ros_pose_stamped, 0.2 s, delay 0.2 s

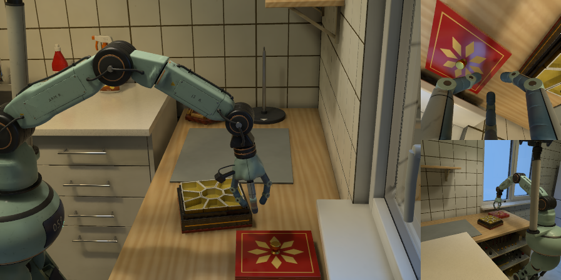R 657 -21 141, 13 -1 -99, -10 99 -2, 40, tips 0 -28 147, 25 14 147, -24 14 147. Base. Camera 682 -1322 876, -10 92 -38, 100 9 -4
pose: {position: {x: 0.6572, y: -0.0210, z: 0.1407}, orientation: {x: -0.050, y: 0.997, z: -0.008, w: 0.066}}
gripper: {position: 0.0403}
thumb: {thumb_x: 0.0000, thumb_y: -0.0280, thumb_z: 0.1465}
index: {index_x: 0.0247, index_y: 0.0142, index_z: 0.1467}
middle: {middle_x: -0.0242, middle_y: 0.0140, middle_z: 0.1466}
base: {forward: 0.0000, left: 0.0000, turn_left: 0.000}

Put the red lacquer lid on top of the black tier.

pose: {position: {x: 0.7102, y: -0.0930, z: 0.1072}, orientation: {x: -0.025, y: 0.997, z: -0.012, w: 0.069}}
gripper: {position: 0.0402}
thumb: {thumb_x: 0.0000, thumb_y: -0.0281, thumb_z: 0.1465}
index: {index_x: 0.0245, index_y: 0.0145, index_z: 0.1466}
middle: {middle_x: -0.0240, middle_y: 0.0140, middle_z: 0.1466}
base: {forward: 0.0000, left: 0.0001, turn_left: 0.000}
